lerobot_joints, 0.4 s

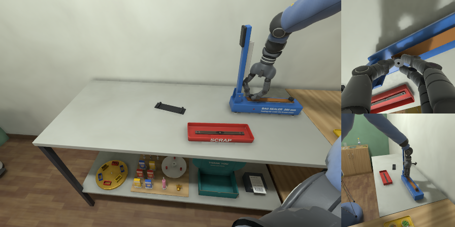R joints -20 133 -19 102 -37 33 -91, 602 -744 105, 3 5 -100, -87 -50 -5, 13, tips 0 -20 177, 15 16 177, -15 14 178. Torso joints 566. Camera 131 -44 590, 69 -32 -65, -42 -91 0
{"j1.pos": -19.6, "j2.pos": 133.2, "j3.pos": -18.6, "j4.pos": 101.6, "j5.pos": -36.5, "j6.pos": 32.7, "j7.pos": -91.0, "grip.pos": 8, "thumb_x.pos": 0.0, "thumb_y.pos": -20.2, "thumb_z.pos": 176.6, "index_x.pos": 15.2, "index_y.pos": 16.0, "index_z.pos": 177.4, "middle_x.pos": -15.2, "middle_y.pos": 13.9, "middle_z.pos": 178.0, "t1.pos": 566.0}

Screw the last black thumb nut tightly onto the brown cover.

{"j1.pos": -19.9, "j2.pos": 133.2, "j3.pos": -18.4, "j4.pos": 101.3, "j5.pos": -36.5, "j6.pos": 33.0, "j7.pos": -91.0, "grip.pos": 0, "thumb_x.pos": 0.0, "thumb_y.pos": -13.2, "thumb_z.pos": 174.1, "index_x.pos": 15.2, "index_y.pos": 10.6, "index_z.pos": 176.1, "middle_x.pos": -15.2, "middle_y.pos": 7.3, "middle_z.pos": 175.5, "t1.pos": 565.9}
